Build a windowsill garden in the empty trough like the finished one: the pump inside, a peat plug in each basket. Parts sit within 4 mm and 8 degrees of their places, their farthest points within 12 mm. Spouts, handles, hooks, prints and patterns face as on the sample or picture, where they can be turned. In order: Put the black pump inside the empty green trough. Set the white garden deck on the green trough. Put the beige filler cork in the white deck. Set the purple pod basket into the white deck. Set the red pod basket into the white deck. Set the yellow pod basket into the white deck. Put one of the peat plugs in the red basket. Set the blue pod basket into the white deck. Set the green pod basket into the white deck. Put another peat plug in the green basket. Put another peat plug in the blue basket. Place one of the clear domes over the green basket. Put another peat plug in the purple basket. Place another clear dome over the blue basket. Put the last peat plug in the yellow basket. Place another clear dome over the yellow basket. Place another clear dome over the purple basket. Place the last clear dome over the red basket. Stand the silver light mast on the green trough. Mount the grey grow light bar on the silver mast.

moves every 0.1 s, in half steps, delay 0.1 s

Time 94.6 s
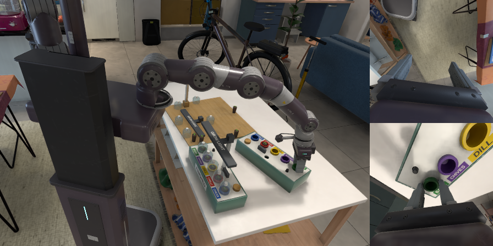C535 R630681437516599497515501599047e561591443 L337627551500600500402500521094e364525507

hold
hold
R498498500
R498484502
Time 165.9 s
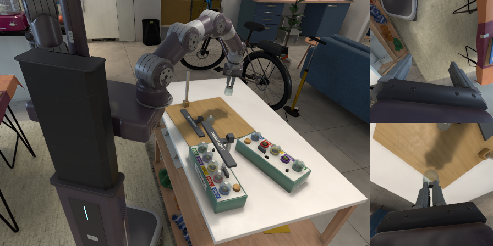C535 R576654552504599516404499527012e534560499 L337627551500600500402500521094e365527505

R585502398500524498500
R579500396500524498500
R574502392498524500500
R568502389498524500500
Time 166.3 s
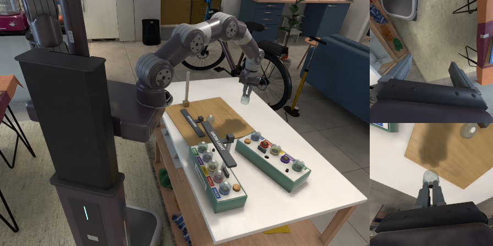C535 R594653530507599516410499543012e543559487 L337627551500600500402500521094e365527505

R564502387500524500500
R558502385500524498500
R554502383498524498500
R548500378498524500500
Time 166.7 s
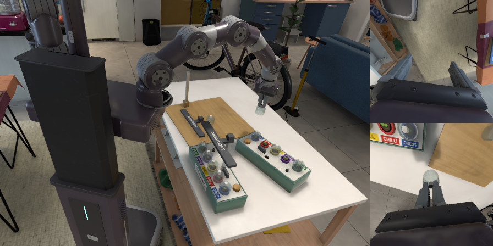C535 R607654506509599514419499559012e549559474 L337627551500600500402500521094e365527505

R542500376498522500500
R536502376498520498500
R532506373500520498500
R526510373500518500500
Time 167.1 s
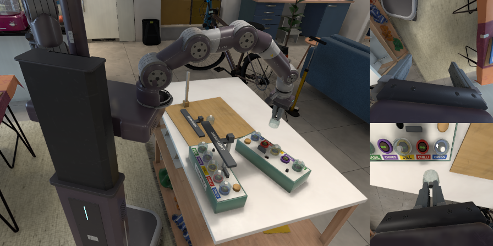C535 R616654480512599512429500571012e553560460 L337627551500600500402500521094e365527505

R522516373498518500500
R518526385498516500500
R511536406498512500500
R505542436500508500500
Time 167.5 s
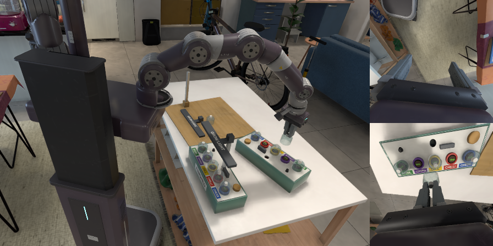C535 R621658455513599511439499579012e556565447 L337627551500600500402500521094e365528505

R502542470
R498532492498502498500
hold
hold
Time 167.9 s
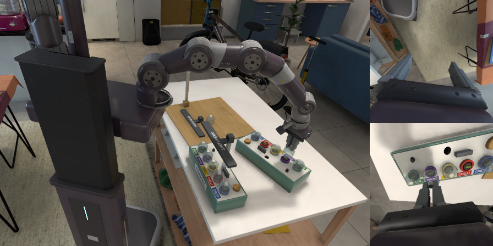C535 R622666449513599510441500581012e557570445 L337627551500600500402500521094e365527505

hold
hold
hold
hold
R498500502
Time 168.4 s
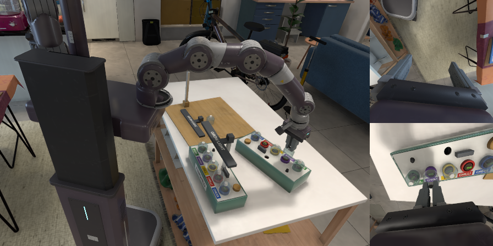C535 R622665449513599510441500581012e557569445 L337627551500600500402500521094e365527505

hold
hold
hold
R498512500
R498522500
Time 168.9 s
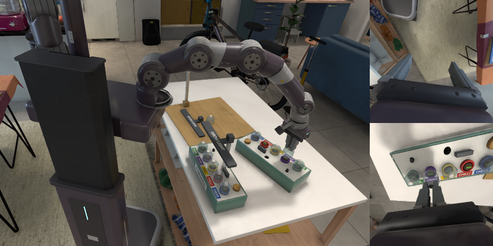C535 R622665449514599510441500581012e557570445 L337627551500600500402500521094e365527505

R498528500
R500526500
R498520500
R498514500
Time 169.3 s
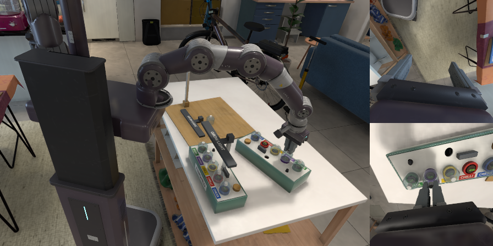C535 R621671449513599510441500581012e558574445 L337627551500600500402500521094e365528505

R498508498
hold
hold
R498500500
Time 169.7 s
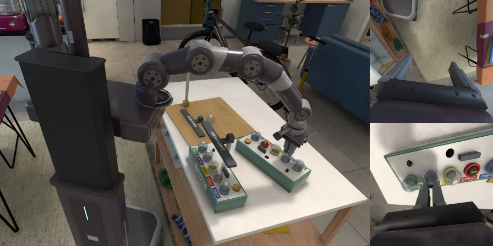C535 R621672449513599510441500581012e558575445 L337627551500600500402500521094e365527505

R498500500500500500516
hold
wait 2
R498498500
R498486500
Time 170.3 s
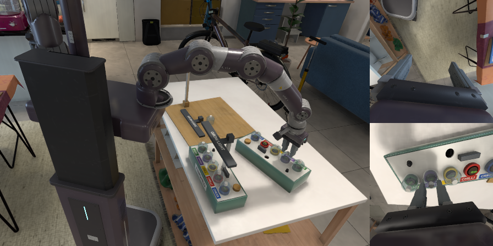C535 R621672449513599510441500581028e558574445 L337627551500600500402500521094e365527505

R494474504
R477470525500500502500
R453476550
R432484573498500502500
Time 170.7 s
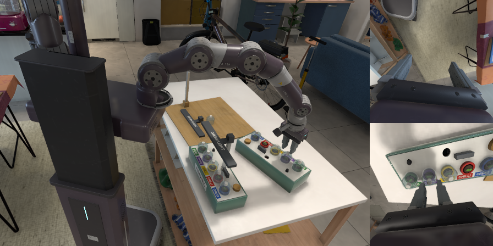C535 R618667453513599510441500581028e556566449 L337627550500600500402500521094e365527505

R420490586498500504500
R413494594498500506500
R413498594498500506500
R413502594496500506500
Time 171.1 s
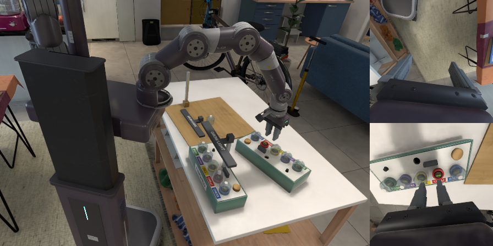C535 R602665471511599508441500581028e549556461 L337627551500600500402500521094e365527505

R411502594498500508500
R413502594498500508500
R413502594498500506500
R413502594498500506500
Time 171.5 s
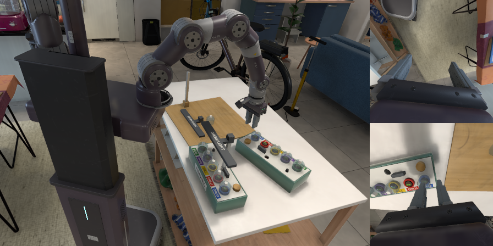C535 R581665494507600504441501581028e541551475 L337627551500600500402500521094e365527505

R411504594498500508500
R411506594498500508500
R413510594498500506500
R415516594498500506500
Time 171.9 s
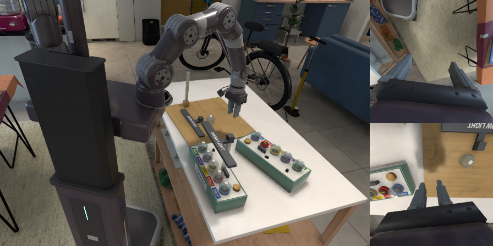C535 R565665511503600501441501581028e532551489 L337627551500600500402500521094e365527505

R417526590498500506500
R432542575
R449554555500500504500
R472552531
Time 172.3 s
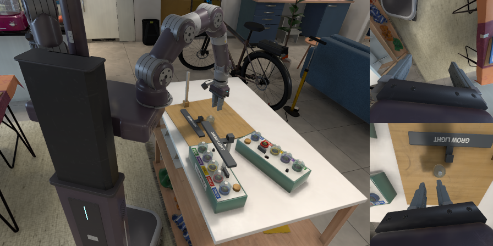C535 R550672528501600499441501581028e525558502 L337627551500600500402500521094e365527505

R490542509
R498526500
hold
hold
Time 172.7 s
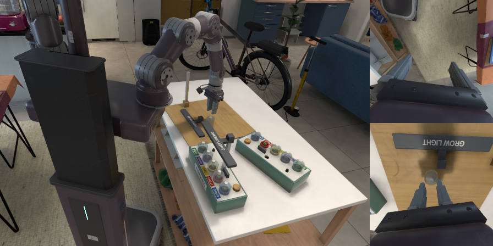C535 R547679531500600499441501581028e525562504 L337627551500600500402500521094e365527505

hold
R500514500
R500528498
R500532498
